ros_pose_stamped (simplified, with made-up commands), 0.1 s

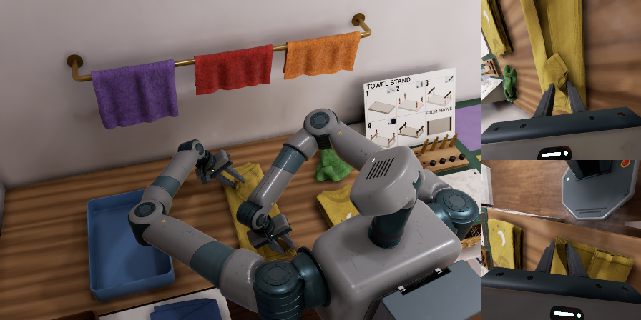R 354 35 831, -9 -47 -88, 15 86 -48, 30. L 676 66 837, -11 -60 -79, 14 78 -61, 30. Base. Camera -296 503 2099, 62 -29 -73, -42 -91 0
right_pose: {position: {x: 0.3538, y: 0.0351, z: 0.8313}, orientation: {x: -0.084, y: -0.965, z: 0.248, w: 0.023}}
right_gripper: {position: 0.0299}
left_pose: {position: {x: 0.6759, y: 0.0665, z: 0.8370}, orientation: {x: -0.083, y: -0.943, z: 0.320, w: 0.029}}
left_gripper: {position: 0.0304}
base: {forward: 0.0000, left: 0.0000, turn_left: 0.000}

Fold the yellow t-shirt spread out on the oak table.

right_pose: {position: {x: 0.3567, y: 0.0502, z: 0.8328}, orientation: {x: -0.085, y: -0.983, z: 0.164, w: 0.017}}
left_pose: {position: {x: 0.6785, y: 0.0812, z: 0.8389}, orientation: {x: -0.084, y: -0.969, z: 0.230, w: 0.022}}
base: {forward: 0.0001, left: 0.0001, turn_left: 0.000}
